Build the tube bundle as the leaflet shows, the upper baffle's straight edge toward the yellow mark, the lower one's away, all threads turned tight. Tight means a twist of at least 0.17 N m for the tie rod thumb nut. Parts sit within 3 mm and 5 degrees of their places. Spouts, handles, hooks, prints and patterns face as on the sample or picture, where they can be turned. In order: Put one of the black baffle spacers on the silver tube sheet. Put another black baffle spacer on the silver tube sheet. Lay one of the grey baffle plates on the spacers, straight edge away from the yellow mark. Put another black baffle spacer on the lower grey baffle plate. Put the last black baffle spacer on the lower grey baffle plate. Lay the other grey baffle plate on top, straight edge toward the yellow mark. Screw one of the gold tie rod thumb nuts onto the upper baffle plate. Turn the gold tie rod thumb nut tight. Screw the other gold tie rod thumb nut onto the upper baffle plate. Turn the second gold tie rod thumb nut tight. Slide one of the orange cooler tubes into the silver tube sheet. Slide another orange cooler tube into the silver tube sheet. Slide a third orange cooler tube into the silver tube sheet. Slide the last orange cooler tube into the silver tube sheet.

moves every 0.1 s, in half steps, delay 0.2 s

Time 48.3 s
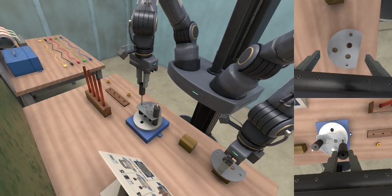C540 R502584368500600500431500572026e509489438 L582620305500600500584500554110e615491314

R500550502 L499538504
R502550502 L502526502
R502544502e485522485 L502512502500500502500
R502538502
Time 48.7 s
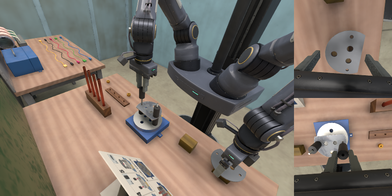C540 R502593368500600500431500573026e507492434 L582627305500600500584500554110e609496310

R500528502
R502518502
R502508502
hold
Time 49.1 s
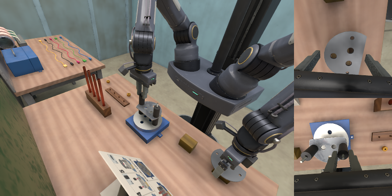C540 R502600368500600500431500573026e505495432 L582628306499600500584500554110e610496310

hold
R502498502500500500515 L502500502500500500460
L502500502500500500460
L500498500500500500460
R500498502
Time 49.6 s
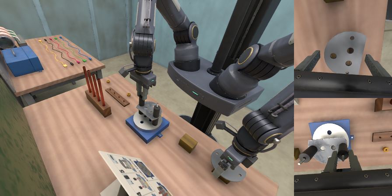C540 R502601368500600500431500573026e505496431 L582628306500600500584500554110e610496309

L500498502500500500460
L500498502500500500490
L502498502500500500490
L502498502500500500490
